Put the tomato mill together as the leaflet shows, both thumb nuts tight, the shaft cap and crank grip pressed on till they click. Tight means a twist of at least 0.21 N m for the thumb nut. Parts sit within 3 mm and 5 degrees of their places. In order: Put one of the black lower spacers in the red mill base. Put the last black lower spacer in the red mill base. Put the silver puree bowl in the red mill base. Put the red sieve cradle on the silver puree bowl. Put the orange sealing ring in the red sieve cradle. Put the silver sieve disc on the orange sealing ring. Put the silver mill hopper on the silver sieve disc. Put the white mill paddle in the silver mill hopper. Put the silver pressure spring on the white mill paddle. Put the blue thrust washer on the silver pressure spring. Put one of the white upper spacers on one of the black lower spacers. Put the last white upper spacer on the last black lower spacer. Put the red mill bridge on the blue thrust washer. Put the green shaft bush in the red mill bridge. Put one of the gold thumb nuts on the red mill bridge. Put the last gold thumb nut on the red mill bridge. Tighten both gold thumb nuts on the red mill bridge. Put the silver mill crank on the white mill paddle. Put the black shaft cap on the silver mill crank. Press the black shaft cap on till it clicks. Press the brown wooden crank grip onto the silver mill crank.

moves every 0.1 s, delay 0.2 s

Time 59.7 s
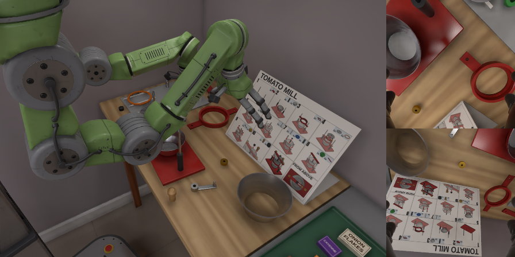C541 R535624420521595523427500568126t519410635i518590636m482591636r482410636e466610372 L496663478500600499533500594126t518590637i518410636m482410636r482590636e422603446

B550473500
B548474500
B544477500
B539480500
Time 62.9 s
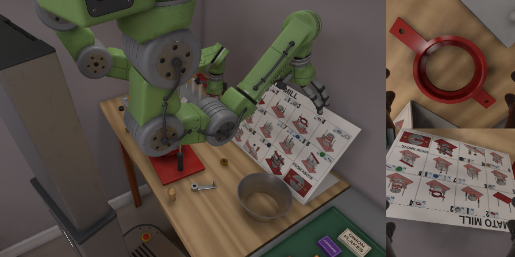C541 R578623435521595523427500568126t519410635i518590636m482591636r482410636e511610388 L521684503500600500533500594126t518590637i518410636m482410636r482590636e454615464

Rt500511508i500488508m500486509r500513509 L499522499
Rt500510507i500488508m500486507r500514507 L499518500500500500500
Rt500509505i500488505m500487504r500514504 L499513500
Rt500509503i500487503m500488502r500514502 L499508499
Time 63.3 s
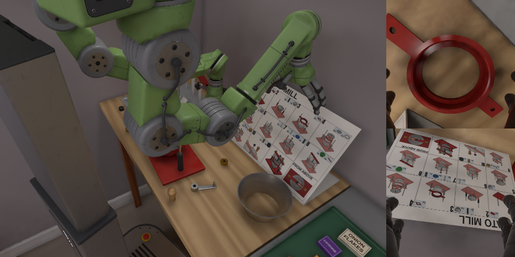C541 R577623434521595523427500568126t519420643i518580643m482579644r482421644e511610388 L521692503500600500534500594126t518590637i518410636m482410636r482590636e455616464

Rt500508500i500488500m500489500r500511500 L499503499
Rt500506500i500489500m500488500r500511500
Rt500505500i500489500m500489500r500511500
Rt500508500i500488500m500488500r500511500
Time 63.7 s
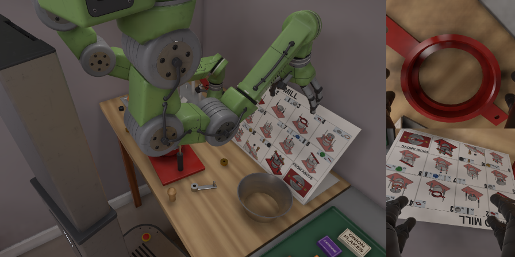C541 R577623434521595523427500568117t519432647i518564647m482563647r482438647e511610388 L521695503500600500534500594126t518590637i518410636m482410636r482590636e456617464

Rt500510500i500489500m500488500r500511500
Rt500510500i500489500m500488500r500511500
R499499500t500509500i500488500m500488500r500511500 L499500500
R500499500t500509500i500488500m500488500r500511500
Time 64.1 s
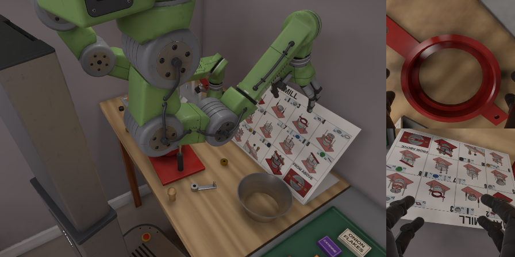C541 R577623434521595523427500568092t519442647i518551647m482548647r482451647e511610388 L521695503500600500534500594126t518590637i518410636m482410636r482590636e455617464

Rt500509500i500488500m500488500r500512500 L499499500
Rt500510500i500489500m500495500r500510500
Rt500510500i500495500m500495500r500505500
Rt500510500i500495500m500496500r500504500
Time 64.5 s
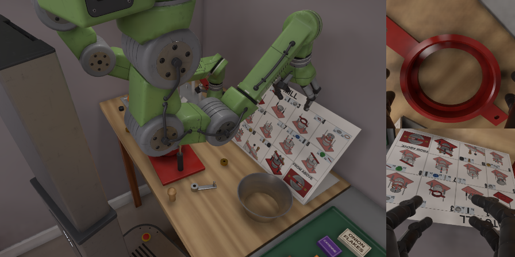C541 R578623435521595523427500568067t519454647i518536647m482534647r482465647e512610388 L521695503500600500534500594126t518590637i518410636m482410636r482590636e456617464

Rt500511500
Rt500504499i500491498m500492498r500509498
Rt500502500i500499500m500499500r500501500 Lt500497502i500502501m500501501r500499501
Rt500503500i500501500 Lt500491506i500507505m500507505r500493505
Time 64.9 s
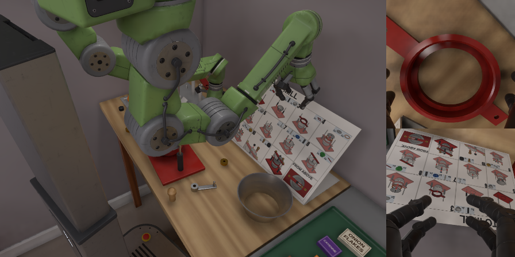C541 R578623435521595523427500568047t519467647i518530647m482530647r482470647e512610388 L521695503500600500534500594126t518590637i518410636m482410636r482590636e456617464

Lt500487509i500512508m500511508r500488508
Rr500498500 Lt500488508i500511508m500512508r500488508
Lt500489504i500512506m500512506r500488506
Lt500491502i500512504m500513504r500488504
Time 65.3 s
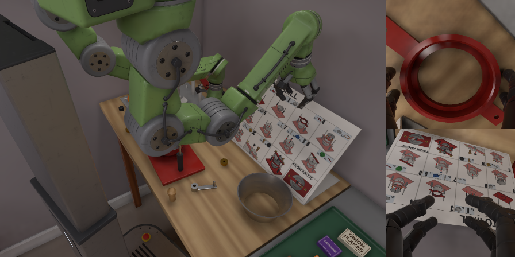C541 R578623435521595523427500568044t519470647i518529646m482529647r482471647e512610388 L521695503500600500534500594126t518580644i518418642m482418642r482582642e456617464

Lt500501499i500512502m500506502r500489502
Lt500503498i500502501m500503501r500494502
Lt500490503i500519506m500521506r500476506
Lt500475506i500537507m500539507r500457507
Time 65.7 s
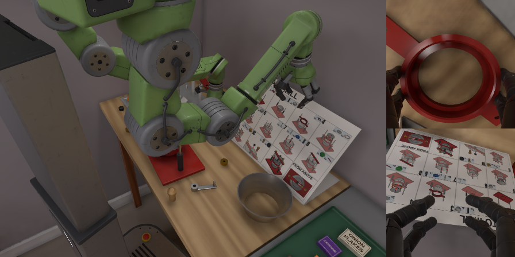C541 R578623435521595523427500568043t519470647i518530646m482530647r482470647e512610388 L521695503500600500534500594126t518576645i518427645m482425645r482573645e456617464

Lt500472506i500549506m500549506r500447505
Li500548505r500448504
Lm500548505
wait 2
L499484498500499500500
L499467495500496500500
L501455490500490500500
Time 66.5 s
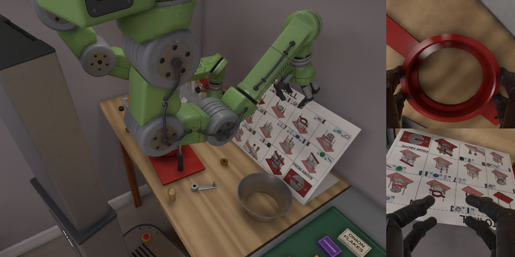C541 R578623435521595523427500568043t519470647i518530646m482530647r482470647e512610388 L521695503500600500534500594126t519573646i518428646m482427646r482572646e456617464

L501451484500485500500
L501448481500482500500
L501450481500481500500
L502456481499480501500
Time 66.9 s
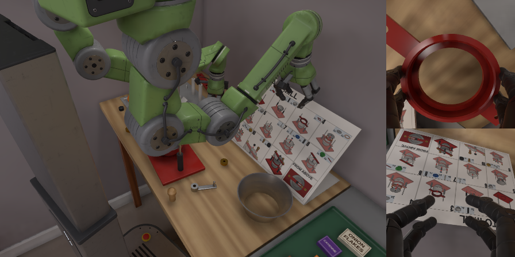C541 R578623435521595523427500568043t519470647i518530646m482530647r482470647e512610388 L522678499501600500521500598126t519573646i518428646m482427646r482572646e453615461

L502464480499480501500
L502471481499481501500
L502477481500481501500
L502480481500481500500
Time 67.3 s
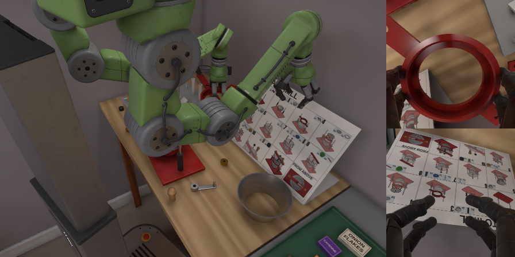C541 R578623435521595523427500568043t519470647i518530646m482530647r482470647e512610388 L523660491501600501493500600126t519573646i518428646m482427646r482572646e453612458

L501481480500481500500
L501482480499481500500
L501483481499481500500
L502483482499481500500
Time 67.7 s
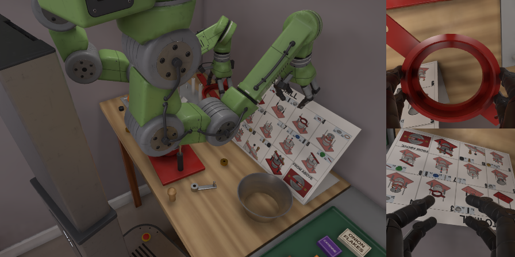C541 R578623435521595523427500568043t519470647i518530646m482530647r482470647e512610388 L524652483501600501465499594126t519573646i518428646m482427646r482572646e454610455

L502483482500481500500
L501482481500482500500
L501483481500482500500
L501483481499481500500
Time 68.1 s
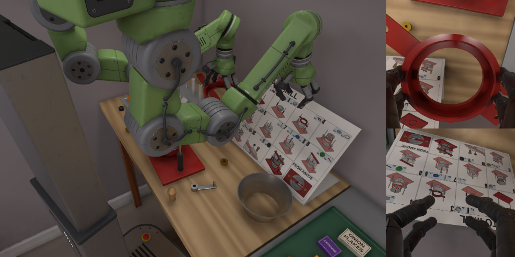C541 R578623435521595523427500568043t519470647i518530646m482530647r482470647e512610388 L525645475501600501440500580126t519573646i518428646m482427646r482572646e455607452

L501483481499481500500
L501483481500482500500t498474505i501547505m501548505r501448504
L500484482500483500500i501547505m501548505r501448504
L500486485500485500500i501547505m501548505r501448504
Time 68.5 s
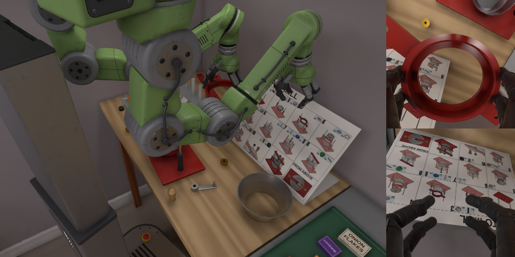C541 R578623435521595523427500568043t519470647i518530646m482530647r482470647e512610388 L526638467501600501420500560126t520573646i518428646m482427646r482572646e456603449

L500489489499489500500i501547505m501548505r501448504
L499493494499494500500i502547505m502548505r502448504
Li502547505m502548505r502448504e496479500
Li502547505m502548505r502448504e496481500
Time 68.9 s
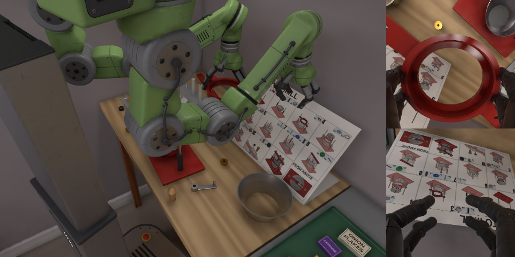C541 R578623434521595523427500568043t519470647i518530646m482530647r482470647e512610388 L527632460500600501409500541126t519573646i518428646m482427646r482572646e456598447

Li502547505m502548505r502448504
Li502547505m502548505r502448504
Lt498474505i502547505m502548505r502448504
Li502547505m502548505r502448504 B498501500
Li502547505m502548505r502448504 B489506500
Li502547505m502548505r502448504 B475512500
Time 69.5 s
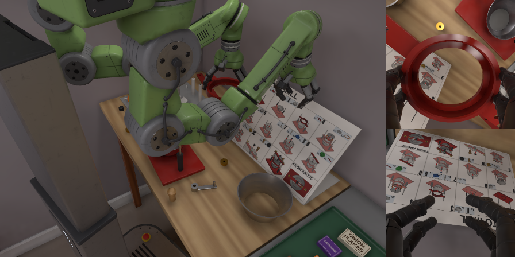C541 R578623435521595523427500568043t519470647i518530646m482530647r482470647e512610388 L527632460500600500408500539126t519573646i518428646m482427646r482572646e456597446

Li502547505m502548505r502448504 B462519500
Li502547505m502548505r502448504 B453524500
Li502547505m502548505r502448504 B447527500
Li502547505m502548505r502448504 B445527500
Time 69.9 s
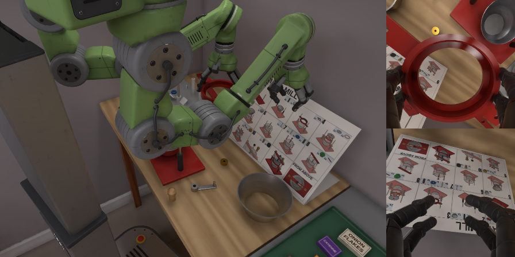C541 R570625432521595523427500568043t519470647i518530646m482530647r482470647e501610384 L519633457499600500408499539126t519573646i518428646m482427646r482572646e446597443

Li502547505m502548505r502448504 B447526500
Li502547505m502548505r502448504 B453524500
Li502547505m502548505r502448504 B462519500
Li502547505m502548505r502448504 B473513500
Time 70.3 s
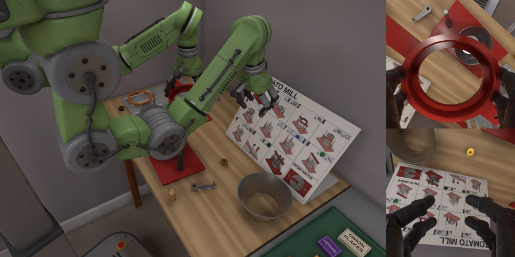C541 R543622421522595523427500568043t519470647i518530646m482530647r482470647e478610375 L492631447501600501408500539126t519573646i518428646m482427646r482572646e422597434

Li502547505m502548505r502448504 B485507500
Li502547505m502548505r502448504
Li502547505m502548505r502448504
Li502547505m502548505r502448504
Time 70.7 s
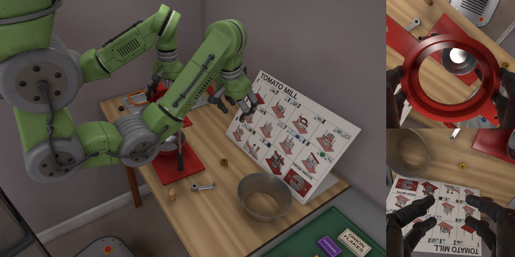C541 R530623417522595523427500568043t519470647i518530646m482530647r482470647e465610371 L479631442501600501408500539126t519573646i518428646m482427646r482572646e410597429

Li502547505m502548505r502448504
Li502547505m502548505r502448504
Li502547505m502548505r502448504
Lt497474505i502547505m502548505r502448504
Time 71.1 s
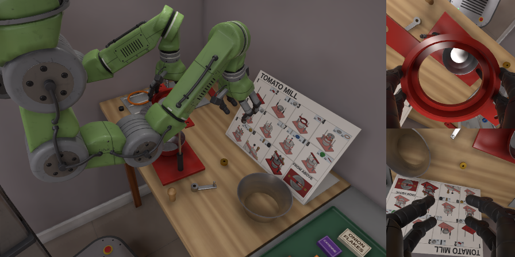C541 R532624418521595523427500568043t519470647i518530646m482530647r482470647e465610371 L482632443500600500408500539126t519573646i518428646m482427646r482572646e410597429

Li502547505m502548505r502448504
Li502547505m502548505r502448504
Lt498474505i503547505m502548505r502448504
L498500502i502547505m502548505r502448504
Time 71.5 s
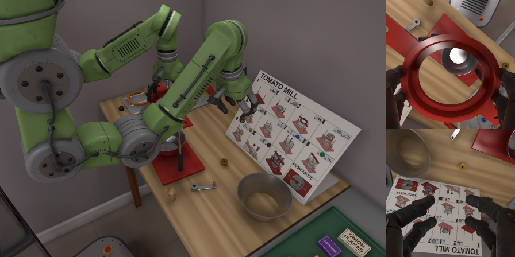C541 R531623417522595523427500568043t519470647i518530646m482530647r482470647e465610371 L480631442500600500408500539126t518573646i518428646m482427646r482572646e410597429

L490503506i502547505m502548505r502448504
L483506511i502547505m502548505r502448504
L482507512i502547505m502548505r502448504e488503504
L486506511i502547505m502548505r502448504
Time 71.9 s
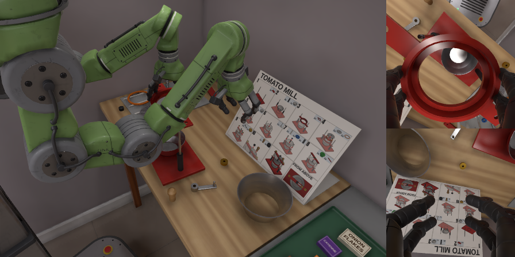C541 R532624417521595523427500568043t519470647i518530646m482530647r482470647e465610371 L480632444500600500408500539126t518573646i518428646m482427646r482572646e408598429

L491504508i502547505m502548505r502448504
L495502504i502547505m502548505r502448504
Li502547505m502548505r502448504
Li502547505m502548505r502448504
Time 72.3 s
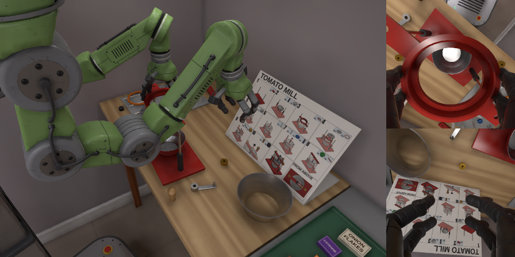C541 R531623417521595523427500568043t519470647i518530646m482530647r482470647e465610371 L474635448501600500408500540126t518573646i518428646m482427646r482572646e404600430

Li502547505m502548505r502448504
Li503547505m502548505r502448504
Li503547505m502548505r502448504
Li503547505m502549505r502448504
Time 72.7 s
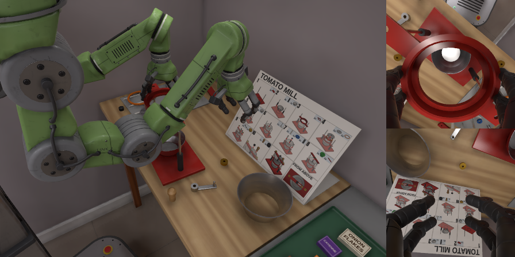C541 R532623417521595523427500568043t519470647i518530646m482530647r482470647e465610371 L474636449500600500408500539126t518573646i518428646m482427646r482572646e403600430

L498499500i503547505m502549505r502448504
L497499500i503547505m502549505r502448504
Li503547505m502549505r502448504
Li503547505m502549505r502448504
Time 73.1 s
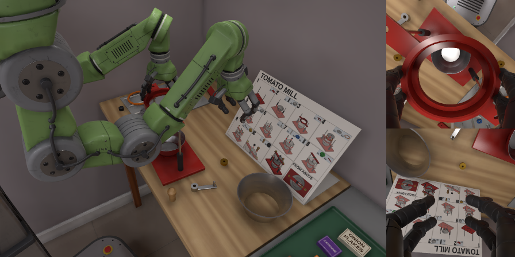C541 R531623417521595523427500568043t519470647i518530646m482530647r482470647e465610371 L473636449500600500408500539126t518573646i518428646m482427646r482572646e403600430

Li503547505m502549505r502448504
Li503547505m502549505r502448504
L499503499500499500500i503547505m502549505r502448504
L499509499i503547505m502549505r502448504
L499510499500499500500i503547505m502549505r502448504
L499506499i503547505m502549505r502448504
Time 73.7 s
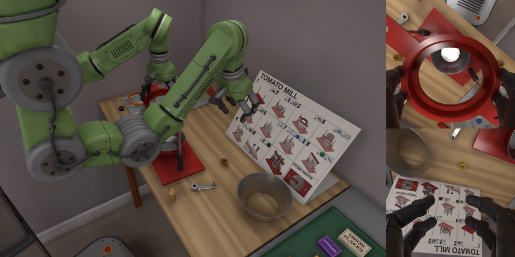C541 R531623417521595523427500568043t519470647i518530646m482530647r482470647e465610371 L473636449500600500408500539126t518573646i518428646m482427646r482572646e403600430

L498503500i503547505m502549505r502448504
L498503500i503547505m502549505r502448504
L498503500i503547505m502549505r502448504
L498502500i503547505m503549505r502448504
